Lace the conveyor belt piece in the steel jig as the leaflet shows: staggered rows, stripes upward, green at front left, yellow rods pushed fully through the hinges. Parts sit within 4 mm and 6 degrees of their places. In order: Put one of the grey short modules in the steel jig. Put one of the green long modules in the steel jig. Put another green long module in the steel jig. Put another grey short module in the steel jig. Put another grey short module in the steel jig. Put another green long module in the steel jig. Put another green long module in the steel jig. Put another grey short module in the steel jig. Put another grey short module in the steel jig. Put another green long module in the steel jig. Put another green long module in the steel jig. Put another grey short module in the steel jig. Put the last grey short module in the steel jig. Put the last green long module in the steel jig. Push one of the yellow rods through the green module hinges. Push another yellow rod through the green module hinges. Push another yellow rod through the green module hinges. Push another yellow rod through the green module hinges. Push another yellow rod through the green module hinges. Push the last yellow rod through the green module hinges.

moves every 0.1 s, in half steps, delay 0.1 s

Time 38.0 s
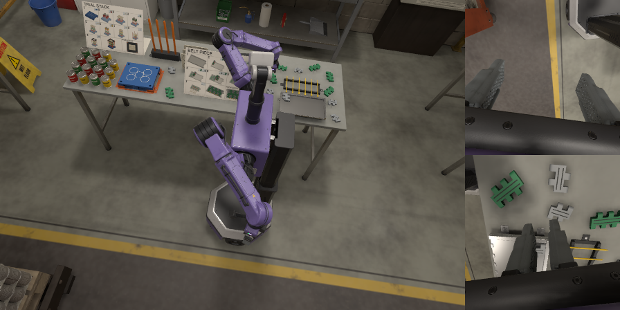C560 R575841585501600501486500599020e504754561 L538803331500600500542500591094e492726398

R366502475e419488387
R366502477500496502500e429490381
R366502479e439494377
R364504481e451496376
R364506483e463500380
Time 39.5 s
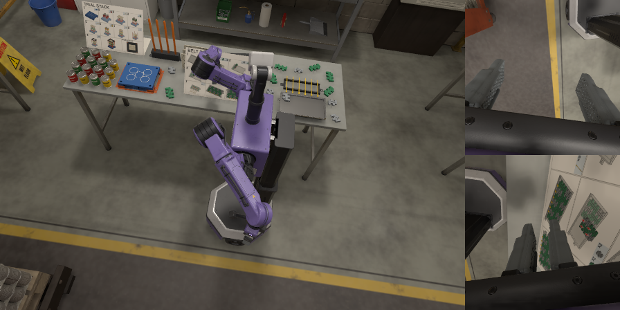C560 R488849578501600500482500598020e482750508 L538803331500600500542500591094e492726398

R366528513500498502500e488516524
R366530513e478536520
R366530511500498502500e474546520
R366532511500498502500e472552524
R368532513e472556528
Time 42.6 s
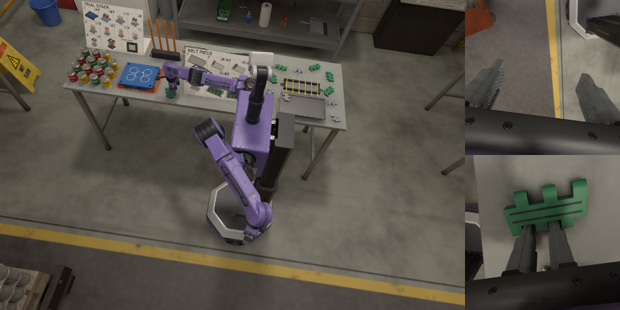C560 R427887586500600500478500597020e472790530 L538803331500600500542500591094e492726398

hold
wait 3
R500476500
R500452500
R500418500e498446482
R504398496e502430476
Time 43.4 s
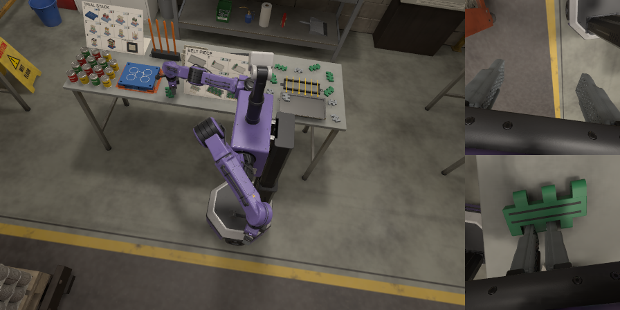C560 R427884586500600500478500597013e472787529 L538803331500600500542500591094e492726398

R522392486e504418460
R542404472e508414446
R568436457e509422434
R580468449e511436432
R576490451e510454444
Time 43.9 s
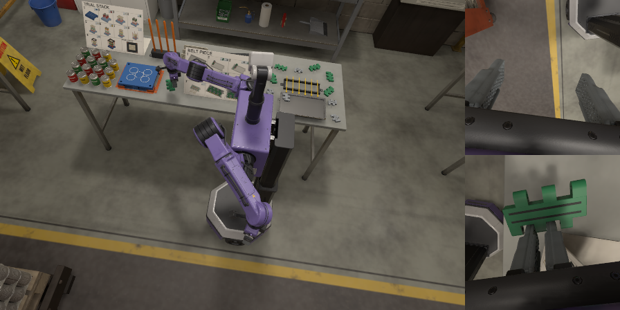C560 R432865582499600501478499597013e473771520 L538803331500600500542500591094e492726398

R560500461e508472458
R536502478
R518502490
hold
hold
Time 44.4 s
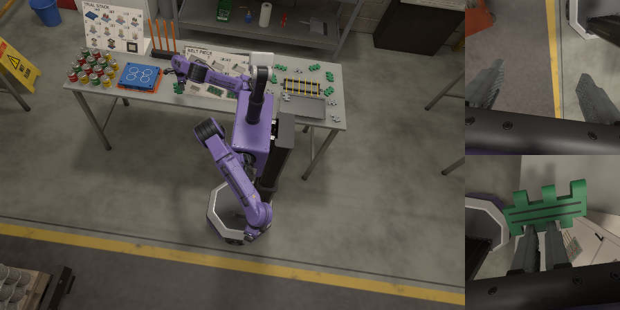C560 R443864575500600501478499597013e475764511 L538803331500600500542500591094e492726398

hold
B498500500
B492500500
B482500500
B472500499
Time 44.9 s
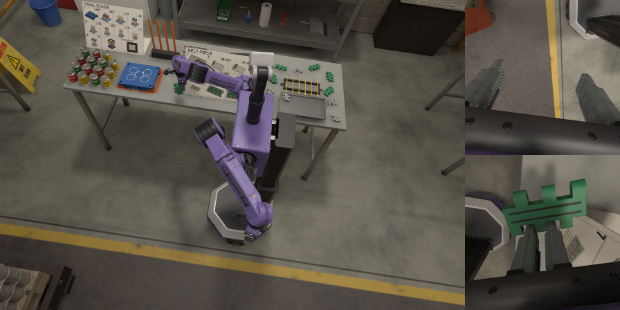C560 R445864575501600500477500597013e476764511 L539803331500600500542500591094e494726398

R508496500500500502500 B464500499
B456500499
B448500499
B441500499
B436500499
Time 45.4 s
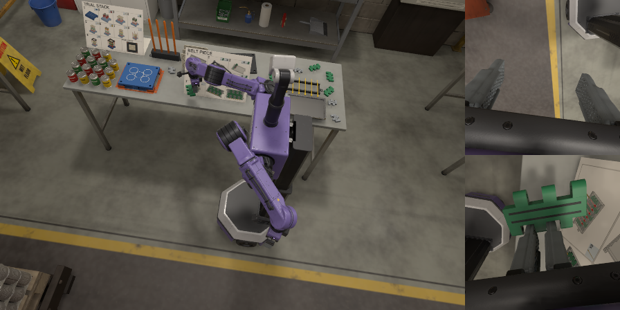C560 R467864572500600500477500597013e496764508 L561803328500600500542500591094e513726395

B432500500
B429500500
B428500500
B428500500
B429500501
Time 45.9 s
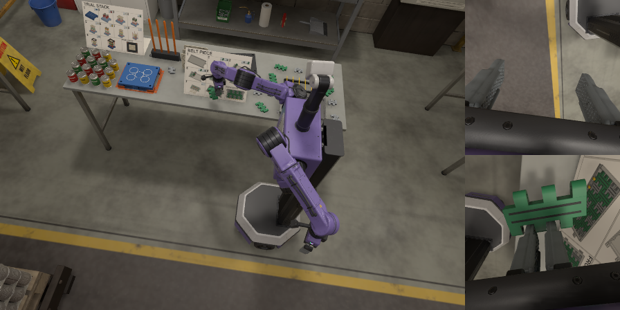C560 R503864567500600500477500597013e531764503 L598803323500600500542500591094e549726391

B431500501
B435500500
B441500500
R498500500 B447500500
B454500500
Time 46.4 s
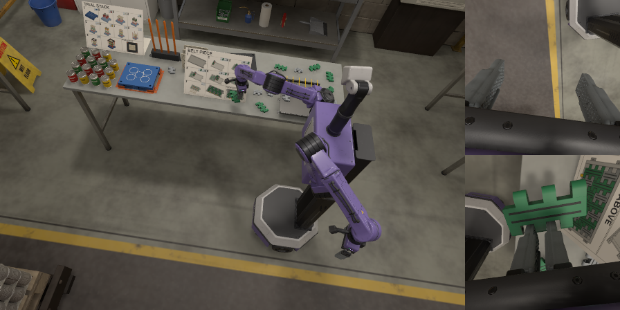C560 R537863562500600500477500597013e565764499 L632803318500600500542500591094e583726386

B462500500
B471500501
B480500501
B489500500
hold
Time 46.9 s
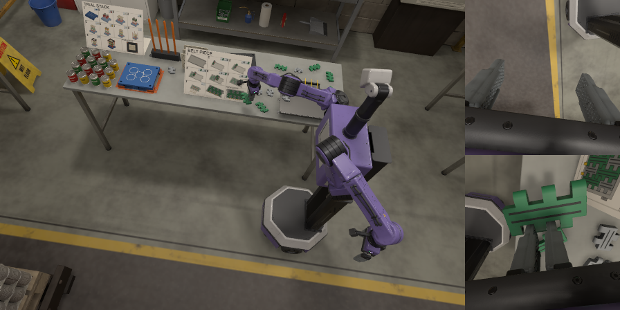C560 R553863560500600500477500597013e584764496 L648803316500600500542500591094e601726383

hold
hold
hold
hold
hold
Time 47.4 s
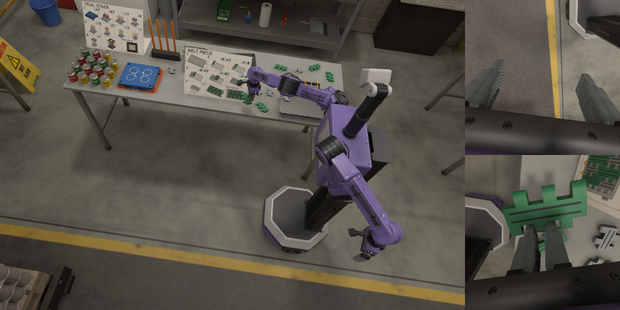C560 R553864560500600500477500597013e585764496 L648803316500600500542500591094e602726383

hold
hold
R524500500500504500500
R552498498500508500500
R590498496500512500500e518458500
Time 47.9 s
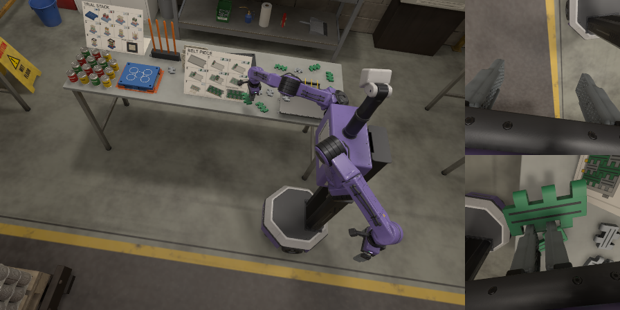C560 R555864560500600500478500598013e585764496 L648803316500600500542500591094e602726383

R614496493500516500500
R630498493498520500500
R638498493498522500500
R640498493500520498500e522462508
R640498493500518498500e520468512
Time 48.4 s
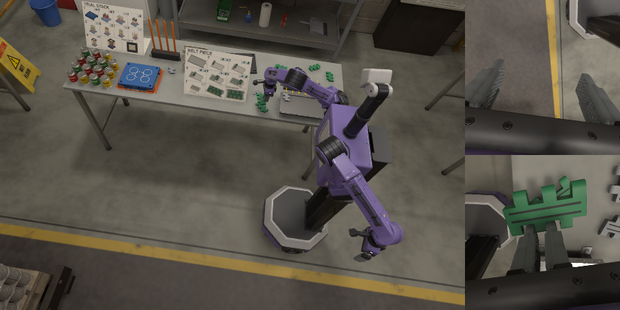C560 R579863559499600500491500600013e589754496 L648803316500600500542500591094e602726383

R640498493500518498500e520472518
R640502491500520498500e520474532
R632512493500522500500e516482546
R618524493500520500500e510494558
R586538496500518498500
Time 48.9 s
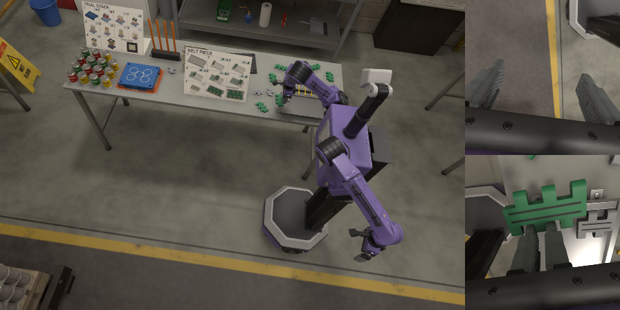C560 R608864558499600500505500600013e594747502 L648803316500600500542500591094e602726383

R550544498500512498500
R520534500500508498500
R506518500
hold
hold
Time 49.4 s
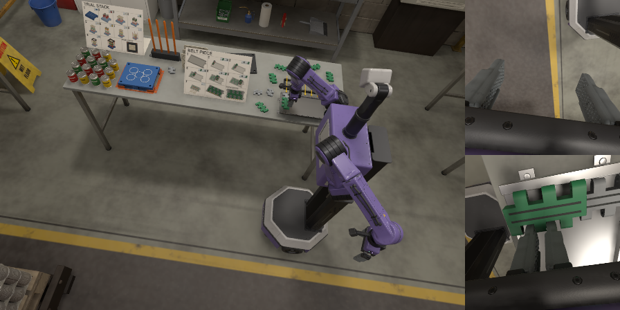C560 R617871557500600500513500599013e594750511 L648803316500600500542500591094e602726383

hold
hold
R502502500
R506504500
R510506498
R512508498500498500500
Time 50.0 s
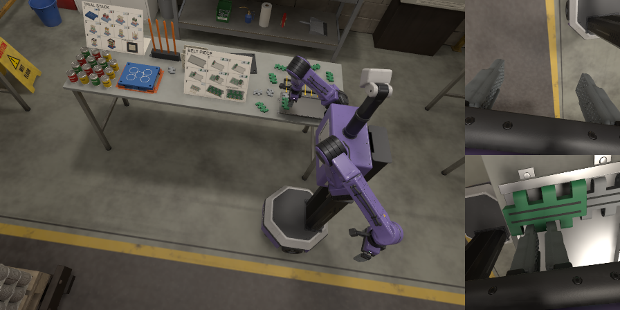C560 R618871557500600500513500599013e594750512 L648803316500600500542500591094e602726383

R512508498
R510508498
R506510498
R502512498
R500514500
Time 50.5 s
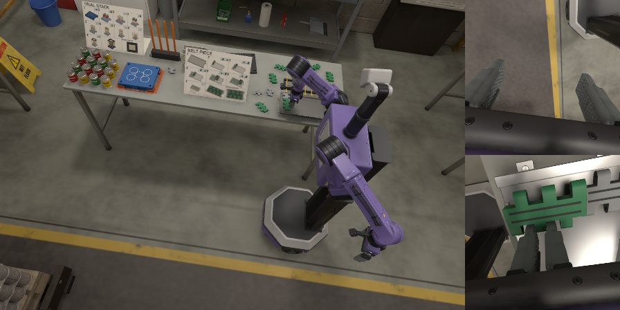C560 R620873557500600500512500599013e594751515 L648803316500600500542500591094e602726383

R500512502
R500510504
R498506504
R496506504
R494508502
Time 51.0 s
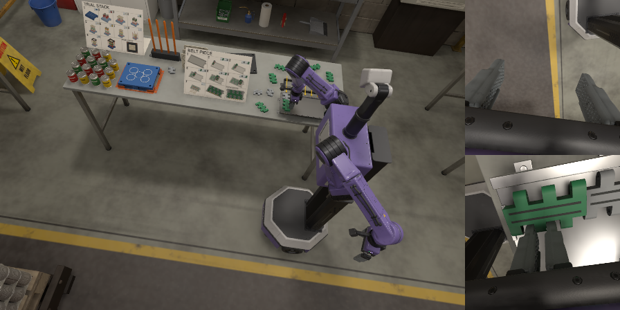C560 R620875557500600500512500599013e593752516 L648803316500600500542500591094e602726383

R496510502
R498510502
hold
hold
R500500500
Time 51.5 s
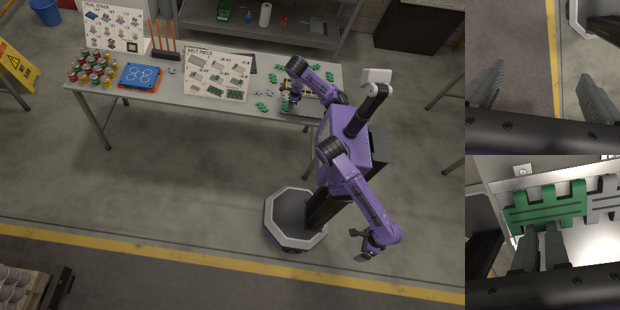C560 R619877557500600500512500599013e593753517 L648803316500600500542500591094e602726383

hold
hold
R500500500500500500510
R500500500500500500507
hold
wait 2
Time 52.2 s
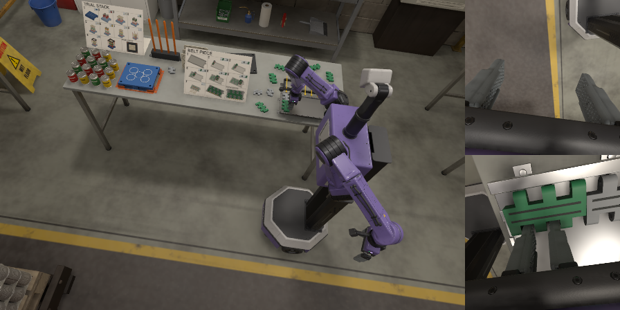C560 R619877557500600500512500599020e593753517 L648803316500600500542500591094e602726383

hold
R500478500e502490482
R498454500500496500500e506474464
R484430502500486500500e510464442
R466426504500474500500e510464432
R434442510500464500500e502480436
R408466516500458500500e492500450
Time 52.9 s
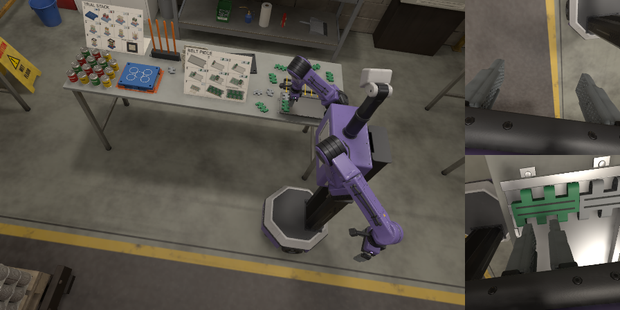C560 R617868558500600500505500600020e594748509 L648803316500600500542500591094e602726383

R384488521500456500500e484516464
R374498521500458500500e482524476
R372502521500458500500e480528484
R378508519500458500500e478534494
R396524517500458502500e478538508
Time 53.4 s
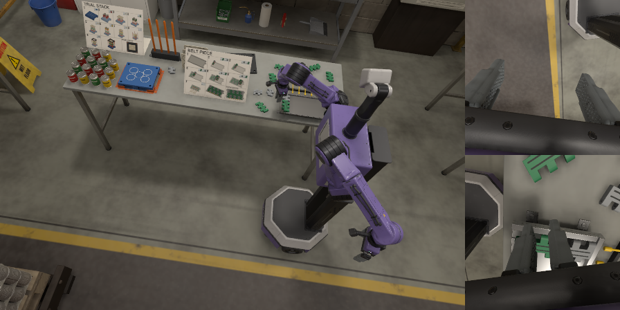C560 R591864562500600500472500596020e591752501 L648803316500600500542500591094e602726383

R420542512500460502500e478542518
R452552508500468502500e482540524
R476552504500476502500e486534522
R494536502500486502500
hold
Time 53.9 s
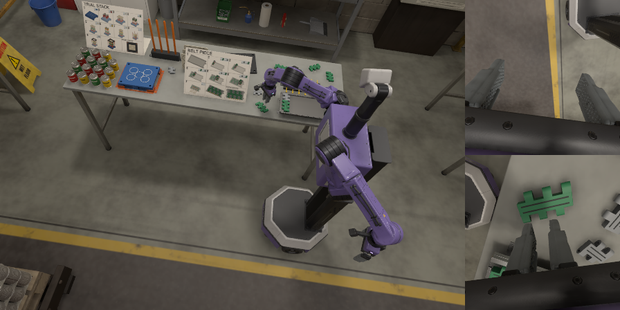C560 R578873564500600500449500586020e587760504 L648803316500600500542500591094e602726383

hold
R500500500
hold
hold
hold
R508516504
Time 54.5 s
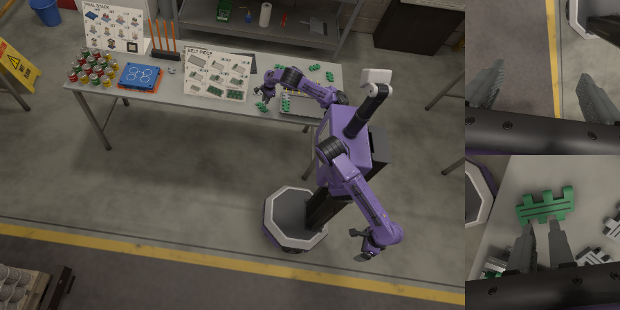C560 R578874564499600500448500585020e587760505 L648803316500600500542500591094e602726383

R516532506
R520544508
R516546508
R512542506500500498500
R506536504
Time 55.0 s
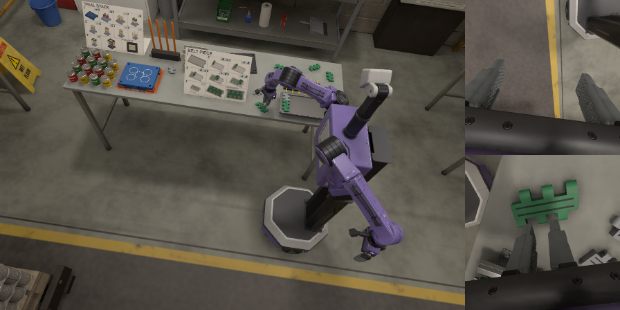C560 R581881565499600500448500585020e586764510 L648803316500600500542500591094e602726383

R504532502
R500528500e494522508
R500520500e494518504
hold
R500504500
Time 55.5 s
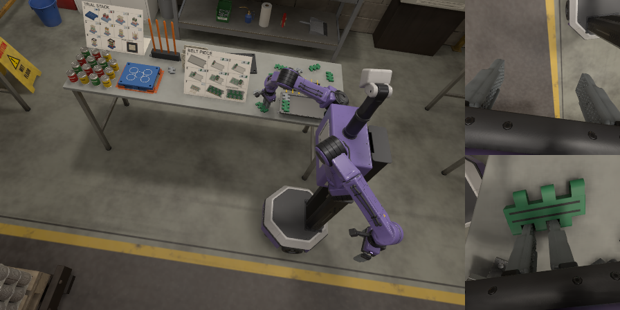C560 R581887566500600500448500585020e585768511 L648803316500600500542500591094e602726383

hold
hold
R500500500500500500480
hold
hold
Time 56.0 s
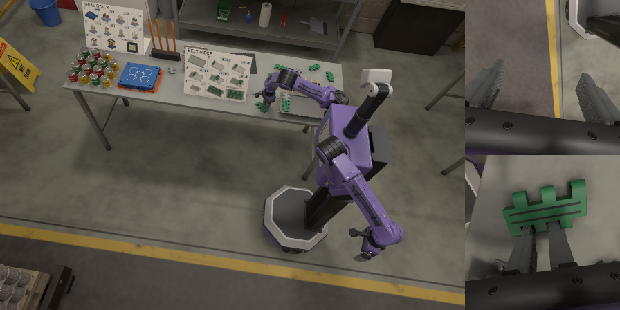C560 R581888566500600500448500585013e584769511 L648803316500600500542500591094e602726383

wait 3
R500476500
R500452500500502500500
R500418500500510500500
R506400498500520500500e520438462
R528394502500532500500e524436464
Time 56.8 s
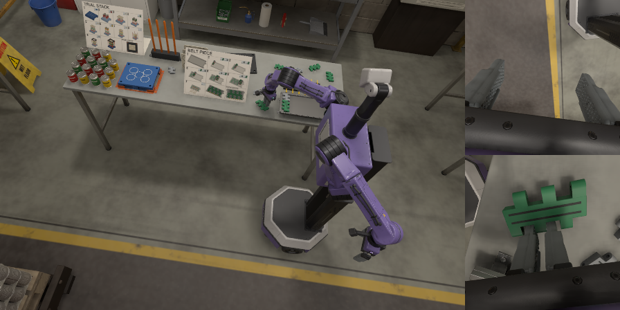C560 R581881566500600500449500586013e586764509 L648803316500600500542500591094e602726383

R556406504500538500500e528440474
R590436508498540500500e528450498
R612466511498538500500e524464518
R626488513498536500500e522476534
R628496513500536500500e522480544
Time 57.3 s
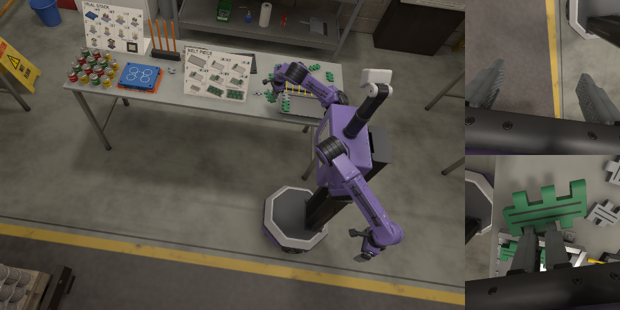C560 R594864567499600500472500596013e591752506 L648803316500600500542500591094e602726383

R630498511500536498500e522484550
R628500511500536498500e522488556
R618512509500534498500e522500564
R602526509500534498500e520510568
R570540506500528500500e512518562
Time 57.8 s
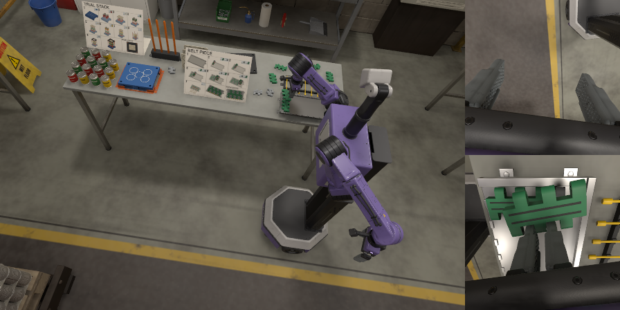C560 R621864570499600500498500600013e596748517 L648803316500600500542500591094e602726383

R538542504500522500500e506522548
R514532500e502518528
Re500508512
R500504500
hold
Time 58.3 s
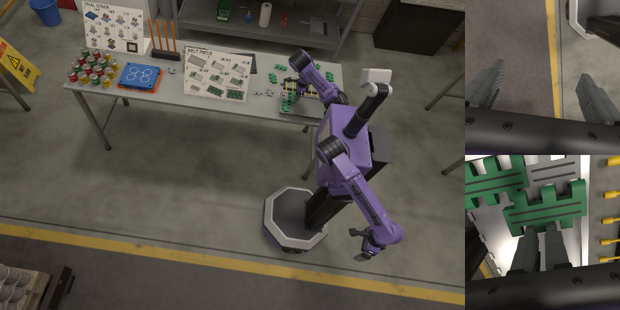C560 R630871571499600499513501599013e598752526 L648803316500600500542500591094e602726383

hold
hold
R502502500
R506504498
R510504496
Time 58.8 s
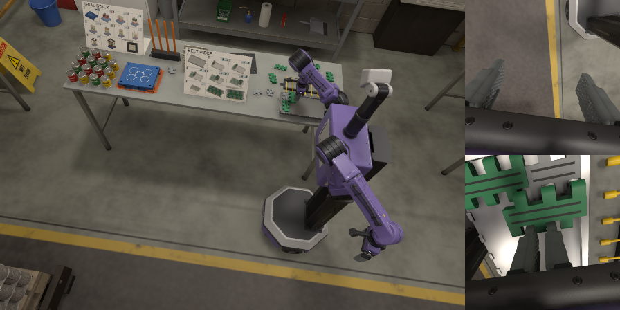C560 R630871571499600500513500599013e598752527 L648803316500600500542500591094e602726383

R512506496
R512506498502502500500
R512508498
R512508498
R510510498
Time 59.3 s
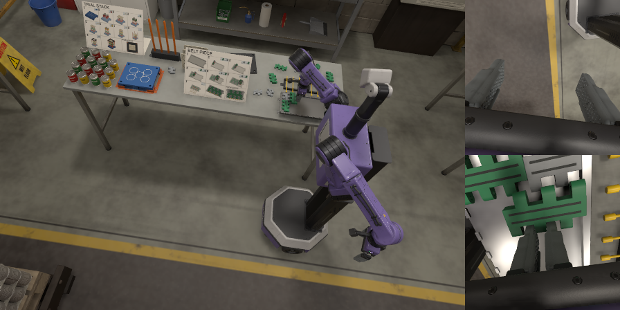C560 R632872570499600500513500599013e599752529 L648803316500600500542500591094e602726383

R508510498
R504512498
R502512500
R500510504
R500508506
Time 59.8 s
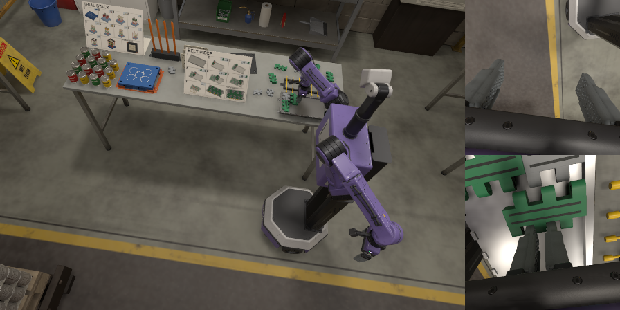C560 R634875570500600500514500599013e600754531 L648803316500600500542500591094e602726383

R496504506
R492502504
R488502504
R486504504
R486504504
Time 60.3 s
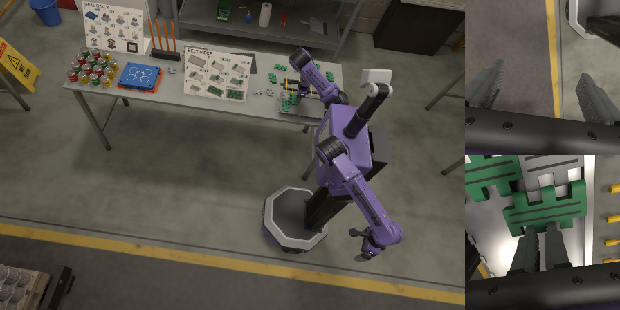C560 R633876571500600500514500599013e599754532 L648803316500600500542500591094e602726383

R488506504
R492506504
R496508502500500500500
hold
hold
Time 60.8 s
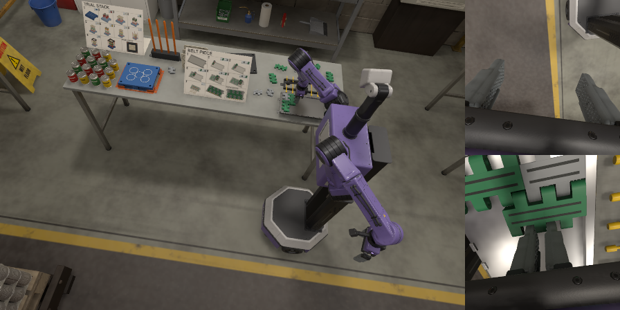C560 R630877571500600500514500599013e599755531 L648803316500600500542500591094e602726383

hold
hold
R502502502500500500510
R502502502500500500507
hold
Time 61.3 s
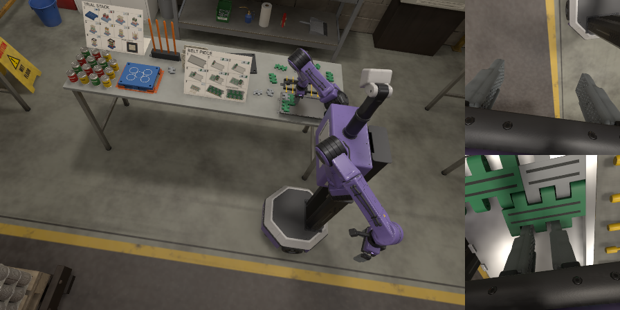C560 R630878571500600500513500599020e599756532 L648803316500600500542500591094e602726383

R500500500
hold
hold
R500476498
R498454500500496498500e494476464
R494434502500484498500e490470448
